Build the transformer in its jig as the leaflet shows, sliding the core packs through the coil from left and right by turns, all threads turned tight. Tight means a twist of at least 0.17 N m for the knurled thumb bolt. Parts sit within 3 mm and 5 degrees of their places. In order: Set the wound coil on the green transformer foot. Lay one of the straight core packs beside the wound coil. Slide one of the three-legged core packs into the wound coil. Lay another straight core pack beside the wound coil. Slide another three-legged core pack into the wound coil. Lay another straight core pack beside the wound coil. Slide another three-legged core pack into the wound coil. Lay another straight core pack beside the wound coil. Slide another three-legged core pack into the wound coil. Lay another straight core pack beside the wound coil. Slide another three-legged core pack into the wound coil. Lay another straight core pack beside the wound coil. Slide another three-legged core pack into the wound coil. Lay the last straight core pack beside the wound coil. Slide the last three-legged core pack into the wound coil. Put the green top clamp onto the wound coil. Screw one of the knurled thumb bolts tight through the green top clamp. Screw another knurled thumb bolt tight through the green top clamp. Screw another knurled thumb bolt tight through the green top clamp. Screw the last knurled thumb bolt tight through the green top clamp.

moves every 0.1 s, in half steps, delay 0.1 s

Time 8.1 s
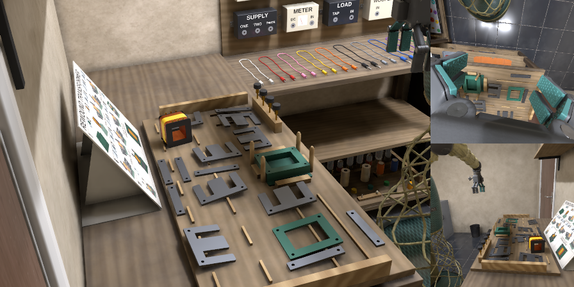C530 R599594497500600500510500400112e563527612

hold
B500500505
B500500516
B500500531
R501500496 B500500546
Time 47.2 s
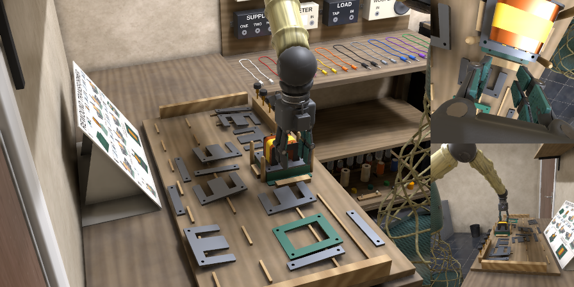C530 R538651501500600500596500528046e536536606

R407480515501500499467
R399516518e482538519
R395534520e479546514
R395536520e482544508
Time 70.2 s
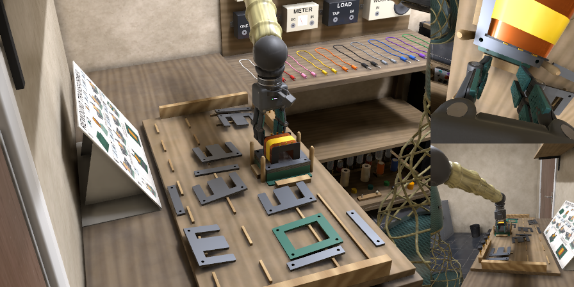C530 R527655539500600500410500456046e531558653

R424460468501436499500
R411496461501436499500
R408522458500436500500
R409534457499436501500
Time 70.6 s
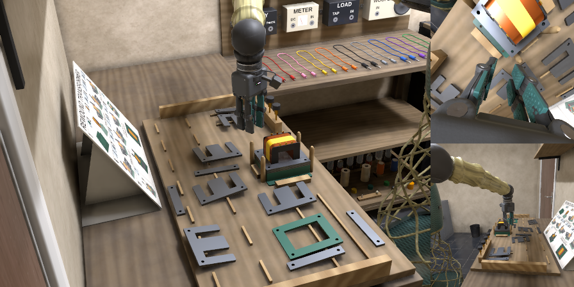C530 R513648533501600500436501423030e529559648

R409536457500436503500
R409536457500436503500
R409536457499438501500
R416534461499442501500
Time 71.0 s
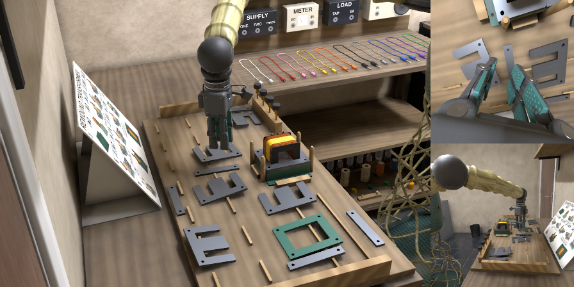C530 R493655524501600501480501402029e526566634

R428530466500448503500
R448522474499462504500
R467514483497476503500
R484506494499488501500
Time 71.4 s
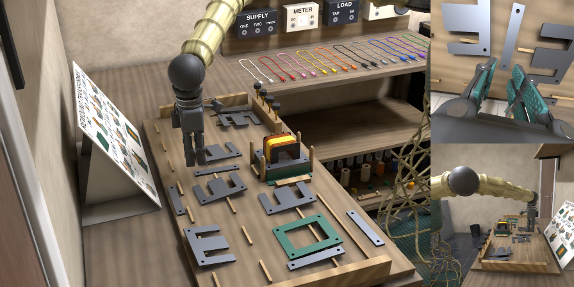C530 R477661517501600501518501402029e525573622

hold
hold
hold
hold
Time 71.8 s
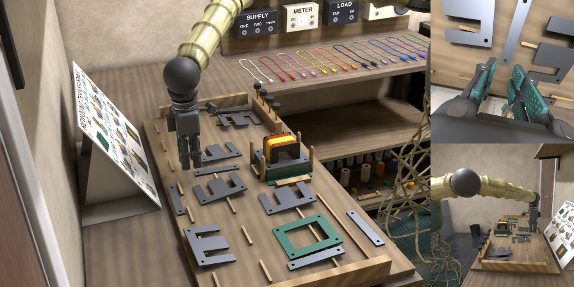C530 R475662516501600500523500403030e525574620

R501514499
R500528497
R500532497500500503500
R500528500
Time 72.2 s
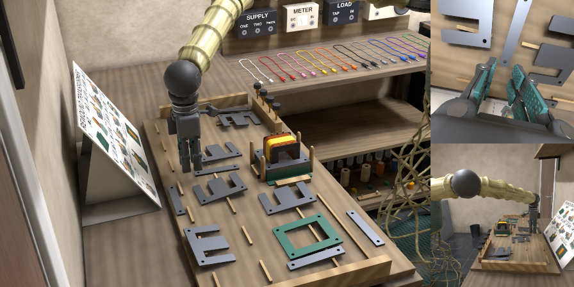C530 R475666515501600500523500403030e524576620

R501524501
R501518499
R501510499
hold
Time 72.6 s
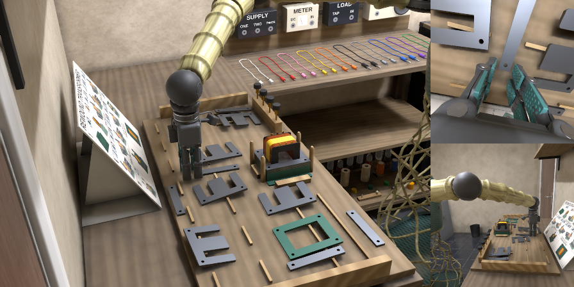C530 R475671515500600500523500403030e524578619

R500500500500500500490
R500500500500500500480
hold
hold
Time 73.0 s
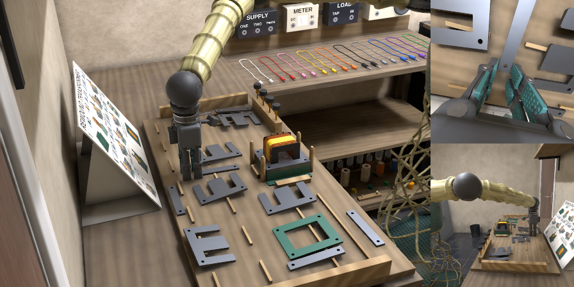C530 R475671515500600500523500403019e524578619

hold
hold
R501480499500506500500
R501458499500514500500
R501440499500534500500
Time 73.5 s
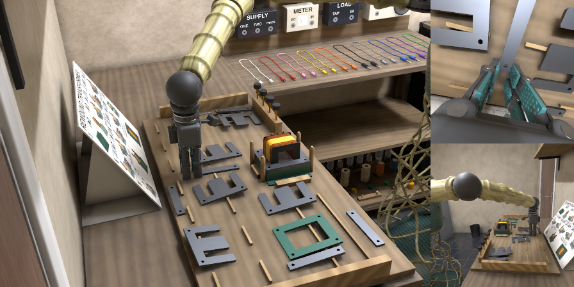C530 R475670516500600500521500402019e524577619

R507434501501556499500
R524442506501566499500
R544458514499568499500e503474535
R559472519499566499500e503476541
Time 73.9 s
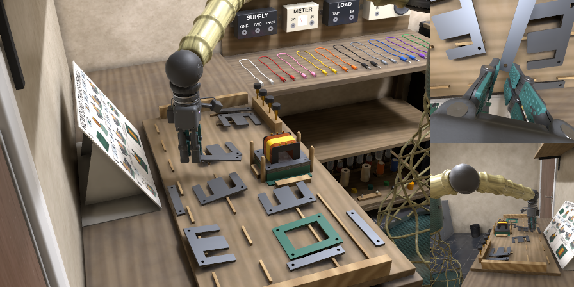C530 R478656516499600500478500402019e525568624

R564480519500566497500
R567482516501568499500
R569482517501568499500
R567482519500568497500
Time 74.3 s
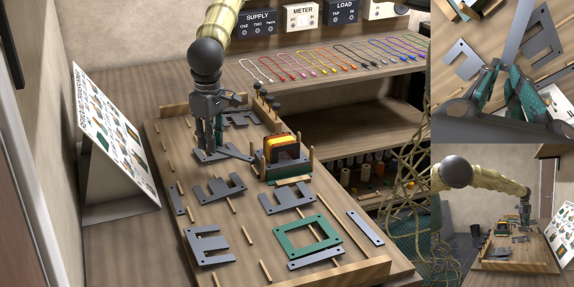C530 R490652520499600500438500422019e526563630

R567482519500568497500
R567484519500568497500
R567482516499568499500
R567482516499568499500e509476525
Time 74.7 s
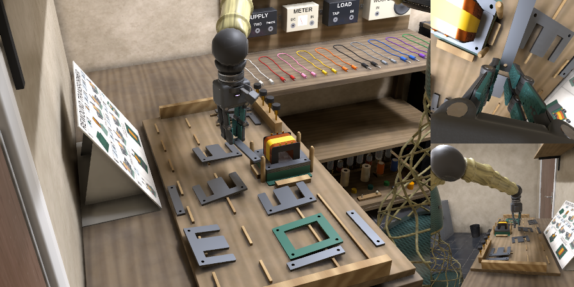C530 R505649524500600500407500463019e528557637

R567482519501566499500e508482524
R567482519501568499500e509478522
R566482517499568499500e512470519
R567482516499568499500e512470519
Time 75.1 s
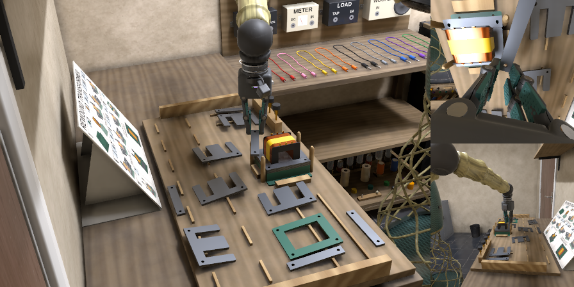C530 R519645528500600500401500513019e530551642

R569482517501568499500e511474515
R566484517501568499500
R566484517500568500500
R567484516499568499500
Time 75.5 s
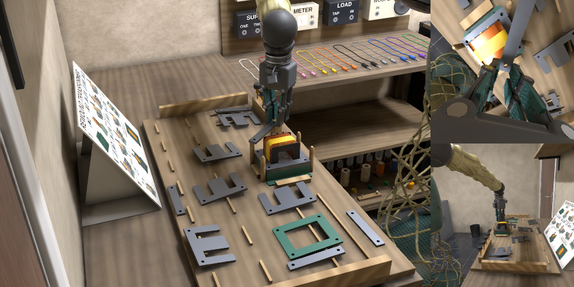C530 R534641532500600501420500561019e533545645

R564490516499566499500
R544520511500560500500
R523546505500552500500
R507550501501530499500
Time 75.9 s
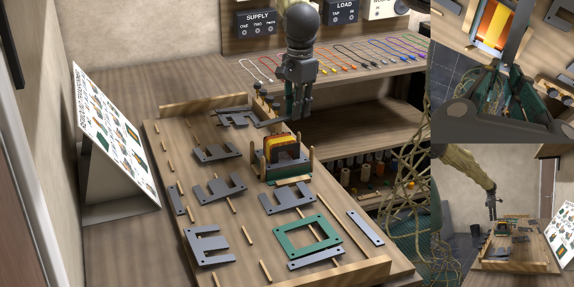C530 R547643535500600500463500593019e535540645

R501534501500510500500
R500516500
hold
hold
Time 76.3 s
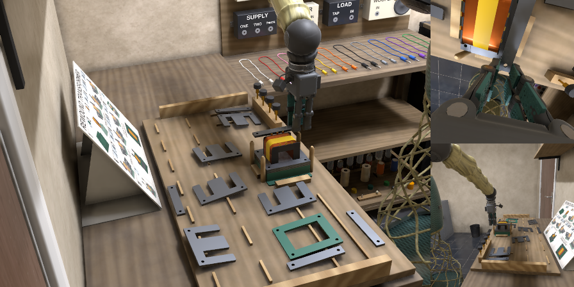C530 R547649535500600500472500596019e534541644

hold
hold
R503508497e496512499
R503520494e493516490
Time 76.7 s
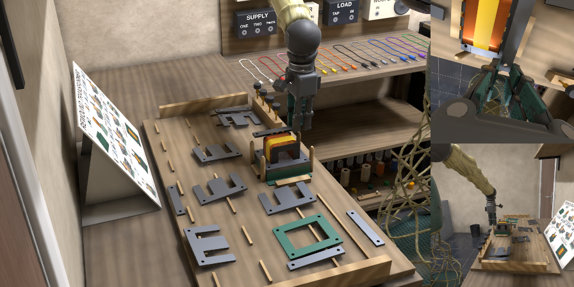C530 R547649535500600500472500596019e534541644

R501530496
R500532497
R501532499
R501528499
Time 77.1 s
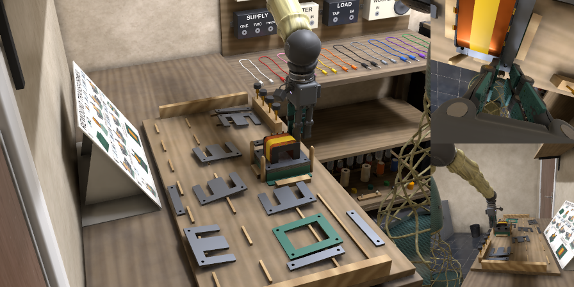C530 R548656535500600500472500596019e532545641

R501522499
R501514499
R501506499
R501502499
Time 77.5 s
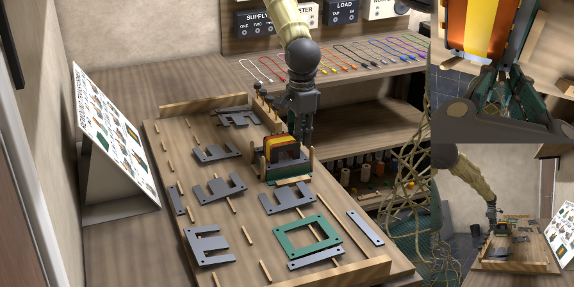C530 R548660534500600500471500596019e531547640

hold
hold
R500500500500500500510
R500500500500500500507
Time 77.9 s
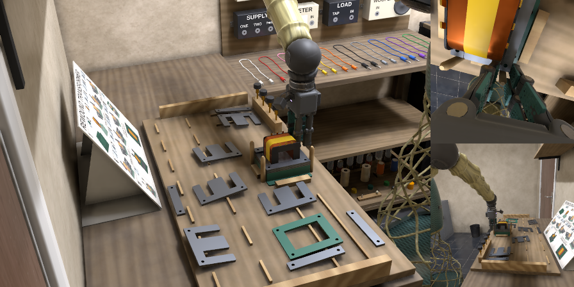C530 R548661534500600500472500596020e531547639

hold
hold
hold
hold
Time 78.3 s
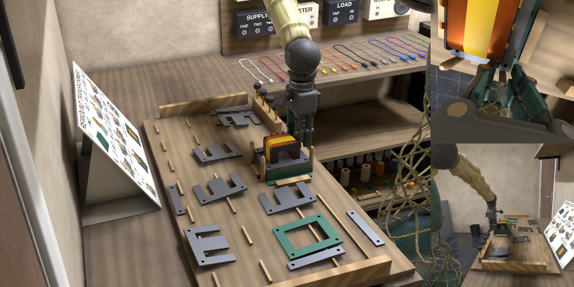C530 R548661534500600500471500596026e531547639

R501480499
R501456499
R500426500
R497408497500502500521
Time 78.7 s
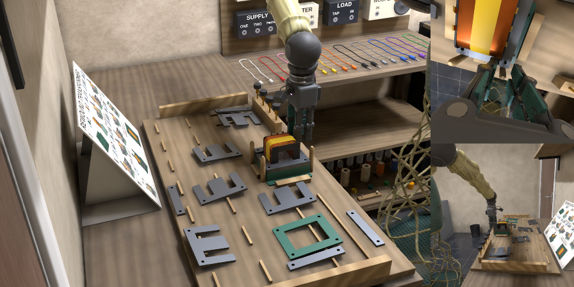C530 R548654534500600500472500596026e532545641

R479422481501518499500
R459452465504536496500e503486476
R437486447507550493500
R425510439505558491500
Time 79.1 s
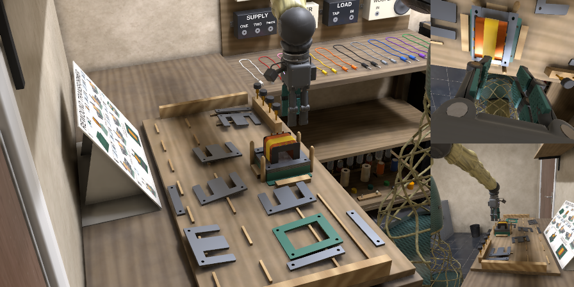C530 R542640529502600501490499599047e535538641

R421518438504562493500
R423520439504562493500
R422520437501562493500
R422522434500564492500
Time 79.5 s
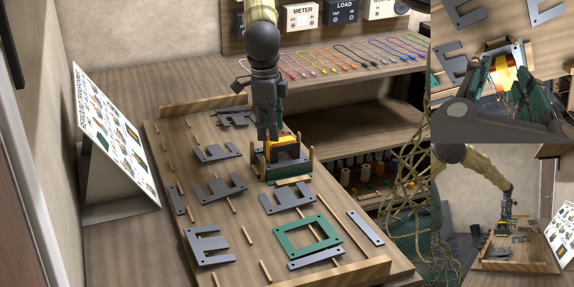C530 R522644514511599502541494591047e532542623

R421520435498564493500e489536444
R422520437498562493500
R422520437495564493500
R424522438494562495500
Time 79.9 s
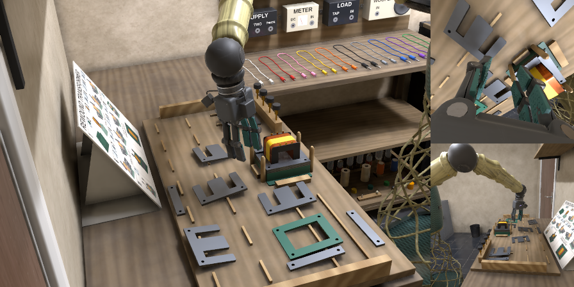C530 R507648502517598496574490567047e530549613

R436532449494554495500
R452542461496544496500
R474542478497526500500
R491534492
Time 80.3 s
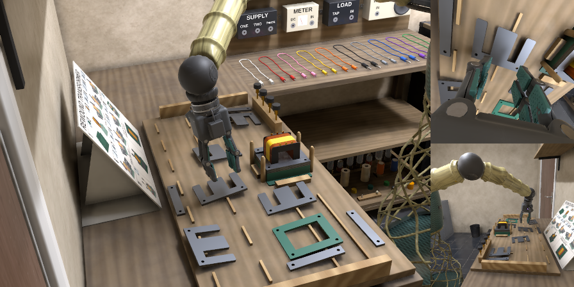C530 R495656491519597487592487536047e529557603

R500518500499502501500
hold
hold
hold
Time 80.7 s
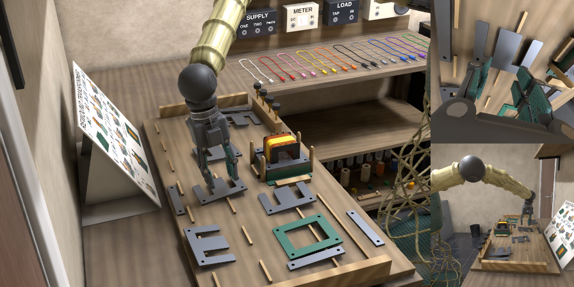C530 R494659491518597486593488534047e529559602

R501514501
R500528503
R499534501
R499528501
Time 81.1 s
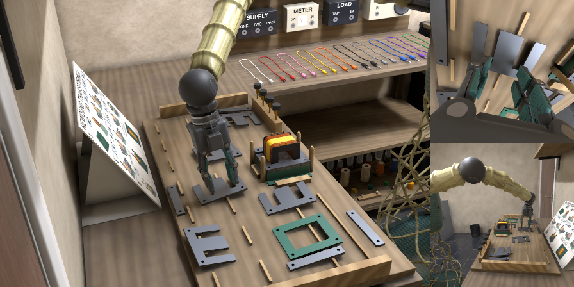C530 R494663492518597486593488534047e529561602

R501522501
R503518500
R501510499
hold
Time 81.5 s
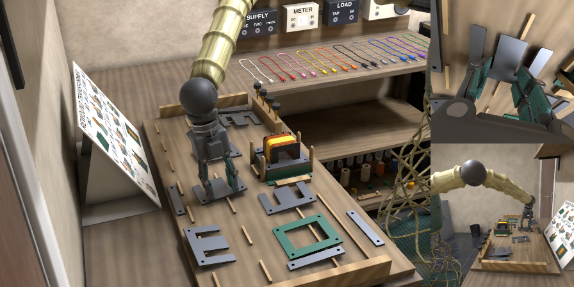C530 R494668492518597486593488534047e528563601

R500498500500500500490
R500498500500500500482
hold
R501500499
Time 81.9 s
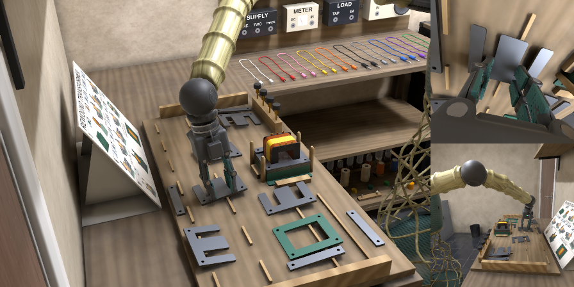C530 R494668492518597486593488534039e528564601

hold
hold
R503482500
R506460500
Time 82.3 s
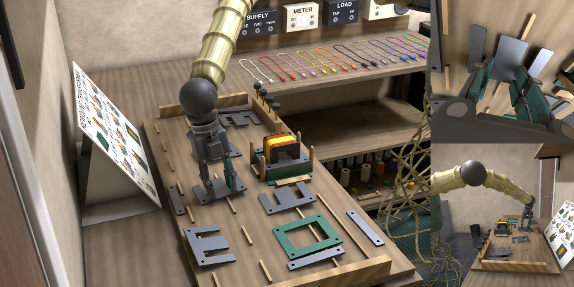C530 R494668492518597486593488534039e528564601

R518430498502502504500
R537414499503502506500
R559418498503502506500
R578434498503502506500
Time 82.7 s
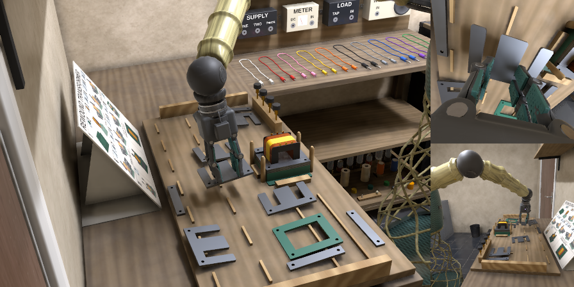C530 R500653491515598486594491533039e530554603

R589456498503502506500
R596468499503502506500
R602478499503502506500
R603486497503502506500
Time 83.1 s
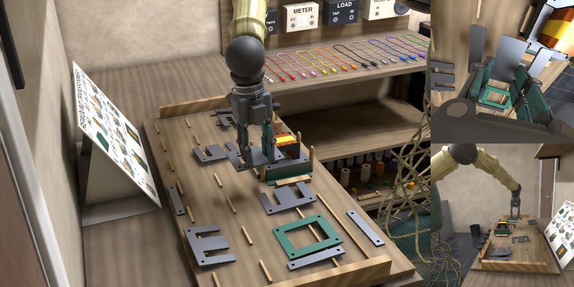C530 R519644491509599488595495531039e535539606

R599510499503502506500
R589532498503502506500e517476467
R562552498503502506500e508498464
R535562500e501512466
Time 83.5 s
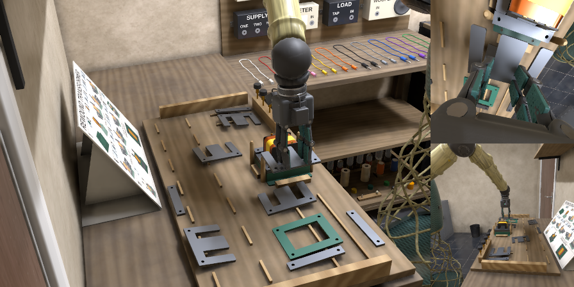C530 R541650491504599490596500529039e540530599

R517552499e498516473
R506532500e498512485
R501512501e498508493
R500502500501500501500e500502497
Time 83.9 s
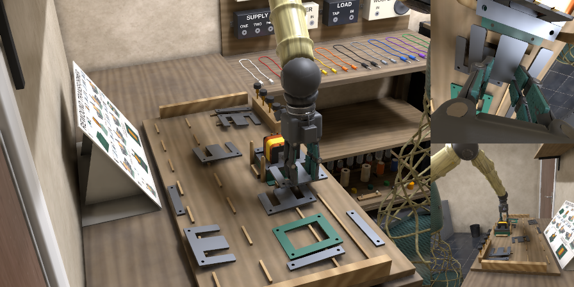C530 R543659491504599490596499529039e539533596

hold
hold
R499498510
R495498520
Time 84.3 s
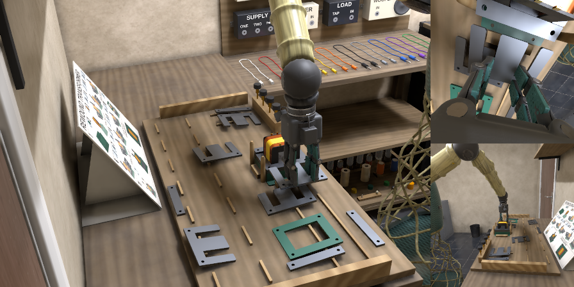C530 R543659491503599490596500529039e539533595

R494500521
R495500520500502500500
R495500520
R495498520
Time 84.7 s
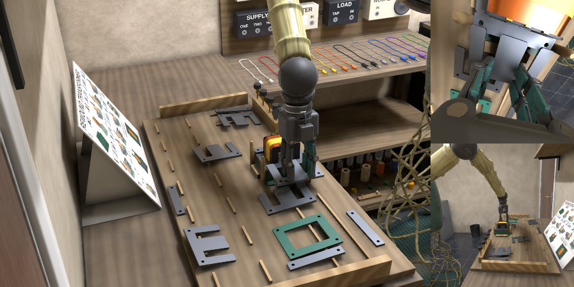C530 R541659495503599490596500528039e539533599

R495498520
R495498520
R494498524
R493498526
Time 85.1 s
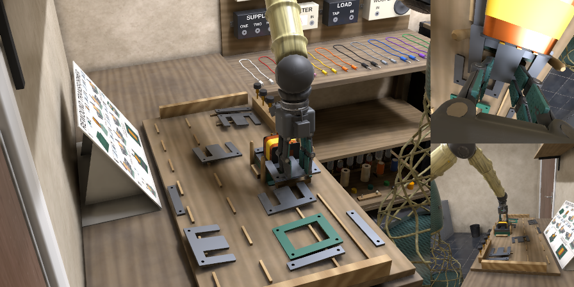C530 R540660500503599490596500528039e538532603

R493498526
R494498521
R498498511
hold
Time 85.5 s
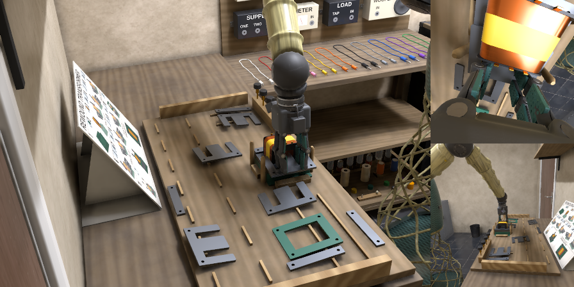C530 R538660505503599490596500528039e538532608

hold
R500500500500500500510
R501500501500500500507
R501500501
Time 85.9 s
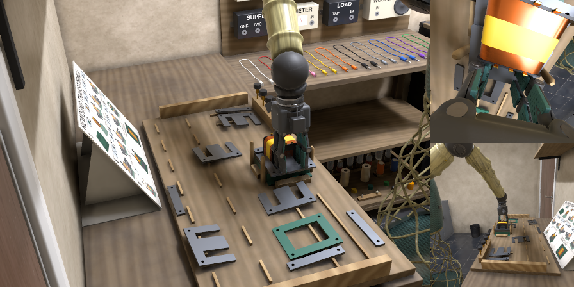C530 R538660505503599490596500528049e538532608

hold
R500500500
R501492499
R503484494501500501500
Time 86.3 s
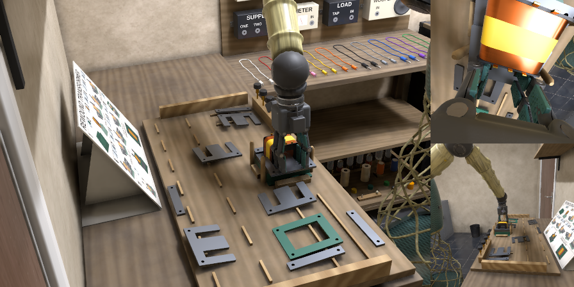C530 R538659505503599490596500528046e538532608

R508484477506500503500
R512490457510500504500
R516500447513500504500
R514510450513500504500
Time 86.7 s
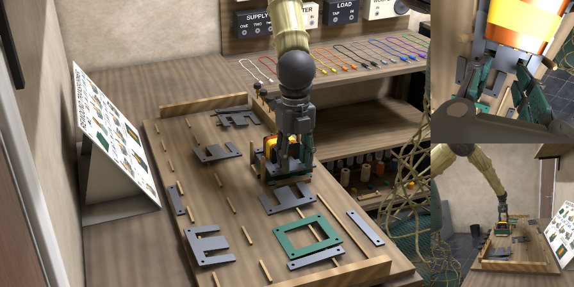C530 R540657499501600495596500528046e540530602

R507532471509500502500
R504548490
R500538506
R496514513
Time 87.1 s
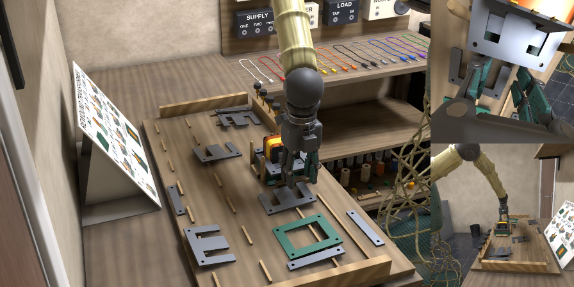C530 R542665494500600501596500528047e541534589

R494498521
R493496531
R491498530
R492500523
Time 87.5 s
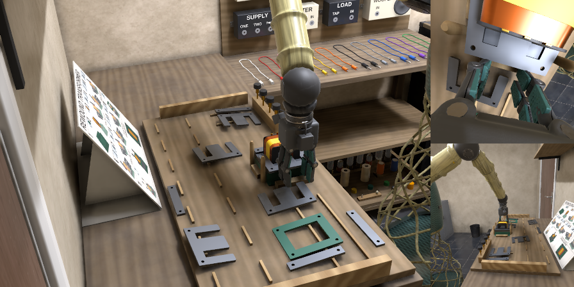C530 R540665499500600500596500528047e540533592

R495500517
R498500514
R498500509
hold
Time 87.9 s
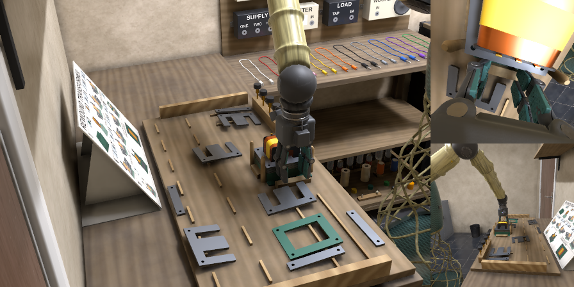C530 R539665502500600500596500528047e540532596

hold
R502486491500488500500
R505474474500472500460
R509476443499456499460
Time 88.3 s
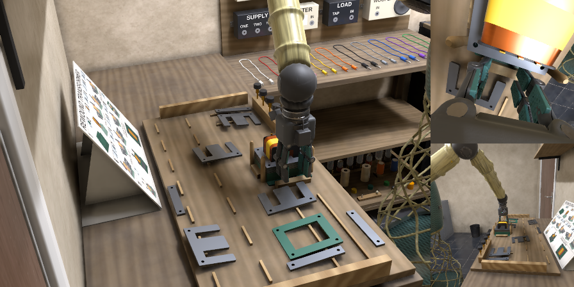C530 R540663501500600500594500534046e540532596

R512488416497444497460
R513496403497438497477
R513498403499436499500
R513498406496438499500
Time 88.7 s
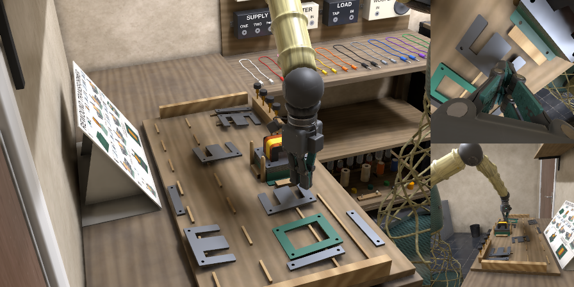C530 R542660483502600499571499570000e539539588

R513498406496438499500
R513500406497438497500
R513502403497438497500
R513502403497436497500
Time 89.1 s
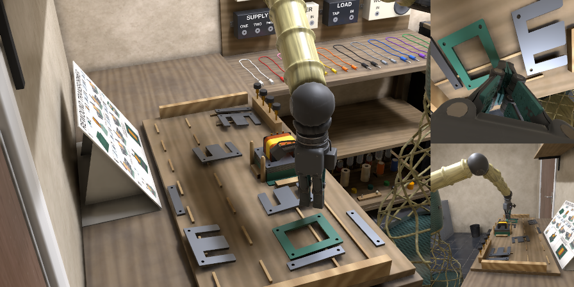C530 R545660462506600499531499595000e540550574

R512500408499438499500
R512500413499442499500
R512500422499448499500
R509500440499460499500
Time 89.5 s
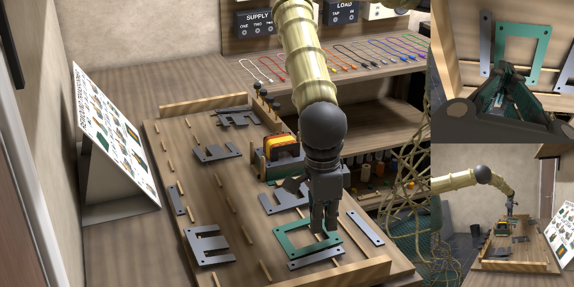C530 R547660442508600502486500599000e546562557

R506500462500476500500
R502500483500488500500
R501500496
hold
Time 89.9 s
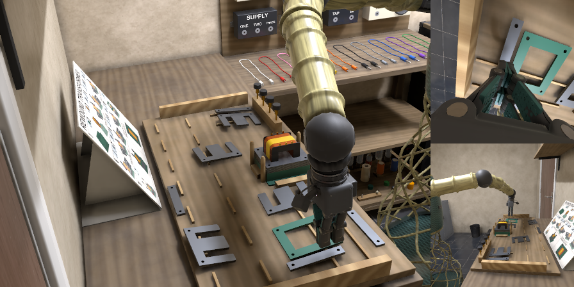C530 R548660435509600503470499595000e550568548

hold
R501512501497502500500
R501526501
R501532501
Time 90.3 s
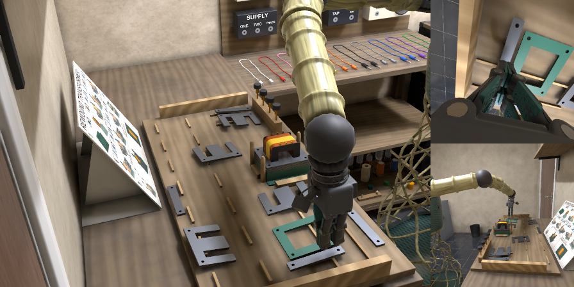C530 R549662435508600502471501596000e550568549

R501528499500502500500
R503522500
R501518501
R499510501
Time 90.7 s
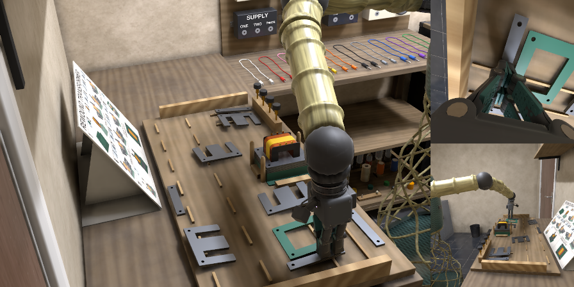C530 R549668435509600502471501596000e550571548

R499506499
R501506493500502500500
R504506484500504500500
R506506481500504500500
